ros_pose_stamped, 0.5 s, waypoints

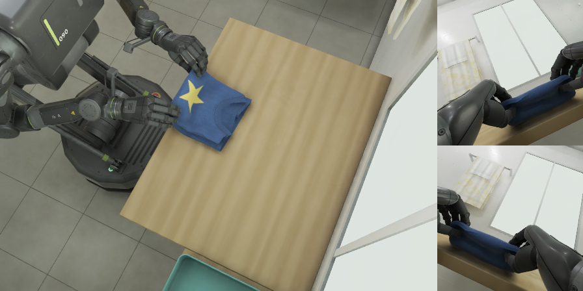R 397 -49 47, 78 36 -52, 55 1 84, 3, tips 16 43 122, 19 61 126, 4 61 125, -12 57 122, -28 57 109. L 395 86 48, 79 -33 -52, -55 -1 -84, 3, tips 16 -43 122, 19 -61 126, 4 -61 125, -12 -55 122, -28 -57 109. Base. Camera 754 -412 1074, -18 30 -94, 89 45 -3
right_pose: {position: {x: 0.3966, y: -0.0492, z: 0.0473}, orientation: {x: 0.548, y: 0.676, z: 0.442, w: 0.216}}
right_gripper: {position: 0.0032}
right_thumb: {thumb_x: 0.0159, thumb_y: 0.0430, thumb_z: 0.1219}
right_index: {index_x: 0.0191, index_y: 0.0614, index_z: 0.1258}
right_middle: {middle_x: 0.0043, middle_y: 0.0608, middle_z: 0.1245}
right_ring: {ring_x: -0.0123, ring_y: 0.0566, ring_z: 0.1220}
right_little: {little_x: -0.0280, little_y: 0.0575, little_z: 0.1093}
left_pose: {position: {x: 0.3946, y: 0.0856, z: 0.0483}, orientation: {x: -0.561, y: 0.666, z: -0.436, w: 0.227}}
left_gripper: {position: 0.0032}
left_thumb: {thumb_x: 0.0160, thumb_y: -0.0428, thumb_z: 0.1218}
left_index: {index_x: 0.0191, index_y: -0.0611, index_z: 0.1257}
left_middle: {middle_x: 0.0041, middle_y: -0.0610, middle_z: 0.1249}
left_ring: {ring_x: -0.0125, ring_y: -0.0551, ring_z: 0.1219}
left_little: {little_x: -0.0277, little_y: -0.0570, little_z: 0.1095}
base: {forward: 0.0000, left: 0.0000, turn_left: 0.000}

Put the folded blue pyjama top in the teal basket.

right_pose: {position: {x: 0.4308, y: -0.0485, z: 0.0888}, orientation: {x: 0.564, y: 0.685, z: 0.419, w: 0.194}}
right_gripper: {position: 0.0000}
right_thumb: {thumb_x: 0.0184, thumb_y: 0.0666, thumb_z: 0.1099}
right_index: {index_x: 0.0201, index_y: 0.0420, index_z: 0.1186}
right_middle: {middle_x: 0.0040, middle_y: 0.0544, middle_z: 0.1215}
right_ring: {ring_x: -0.0122, ring_y: 0.0552, ring_z: 0.1214}
right_little: {little_x: -0.0279, little_y: 0.0574, little_z: 0.1093}
left_pose: {position: {x: 0.4288, y: 0.0861, z: 0.0907}, orientation: {x: -0.577, y: 0.673, z: -0.416, w: 0.203}}
left_gripper: {position: 0.0000}
left_thumb: {thumb_x: 0.0190, thumb_y: -0.0668, thumb_z: 0.1097}
left_index: {index_x: 0.0195, index_y: -0.0419, index_z: 0.1184}
left_middle: {middle_x: 0.0041, middle_y: -0.0520, middle_z: 0.1209}
left_ring: {ring_x: -0.0125, ring_y: -0.0542, ring_z: 0.1219}
left_little: {little_x: -0.0276, little_y: -0.0562, little_z: 0.1095}
base: {forward: -0.0002, left: 0.0000, turn_left: 0.000}
